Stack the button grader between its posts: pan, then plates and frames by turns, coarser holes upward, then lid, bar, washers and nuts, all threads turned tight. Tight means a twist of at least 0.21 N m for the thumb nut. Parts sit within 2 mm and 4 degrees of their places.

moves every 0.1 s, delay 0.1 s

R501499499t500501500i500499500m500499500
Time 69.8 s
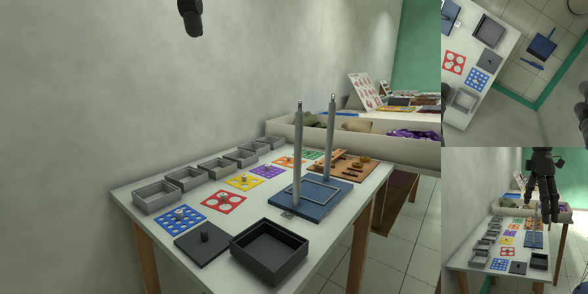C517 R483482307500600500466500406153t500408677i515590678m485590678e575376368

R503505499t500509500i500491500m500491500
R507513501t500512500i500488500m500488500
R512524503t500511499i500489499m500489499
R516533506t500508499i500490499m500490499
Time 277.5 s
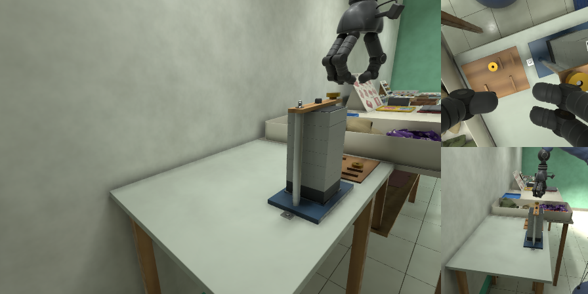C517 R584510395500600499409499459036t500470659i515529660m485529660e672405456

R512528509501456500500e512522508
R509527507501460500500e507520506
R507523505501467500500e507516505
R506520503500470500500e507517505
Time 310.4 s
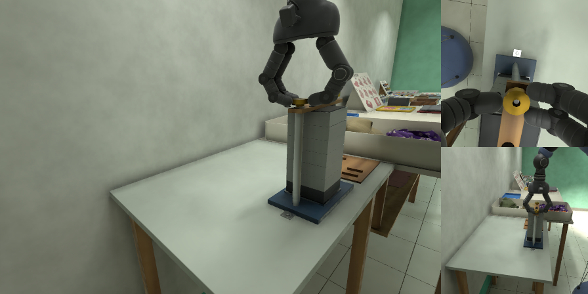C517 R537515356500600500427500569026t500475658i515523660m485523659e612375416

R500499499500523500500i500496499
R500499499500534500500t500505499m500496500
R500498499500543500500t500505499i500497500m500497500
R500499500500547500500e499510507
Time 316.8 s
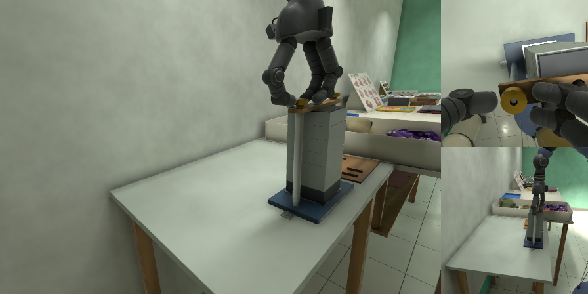C517 R536515356500600500576500565036t500470658i515529660m485529660e612381421

R501498499500454501500e501493495
R501499499500453500500
R500499498500453500500e500492493
R500500499501454501500
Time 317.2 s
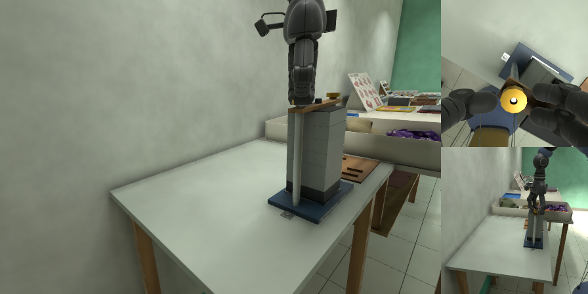C517 R536515356500600500523500597036t500470658i515529660m485529660e612378419

R500499498500454501500
R501499499500454500500e500493494
R501500499500454500500
R501500498500454500500
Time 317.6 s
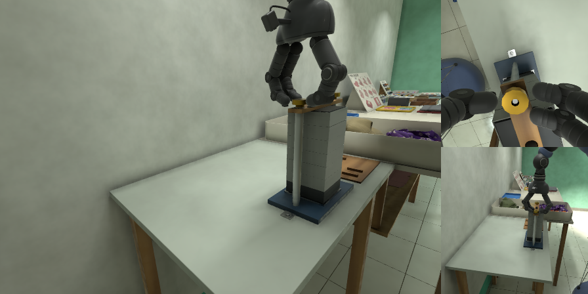C517 R536515356500600500455500589036t500470658i515529660m485529660e612374416

R501500498500467500500e499495495
hold
R501498499500498500500
hold
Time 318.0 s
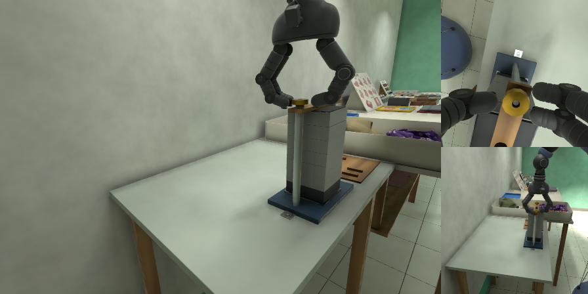C517 R536516356500600500419500558036t500470658i515529660m485529660e612371413

Rt500502500i500498499m500499500
R500499499500503500500t500510500i500490499m500490500
R500499499501505500500t500511500i500488500m500488500e499510509
R501499499501506500500t500502499i500498499m500499499e498515512
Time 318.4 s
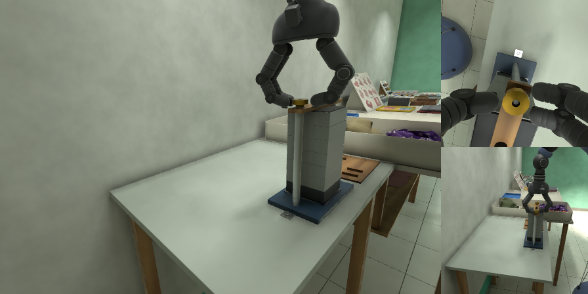C517 R536516356500600499420501560031t500473659i515526660m485526660e612372413

R500499499500507500500t500505496i500497498m500498498e499514512
R500499499500507500500t500512492i500492494m500494495
R500498498500507500500t500515492i500489495m500490495
R500498499500512500500t500516492i500487495m500489496
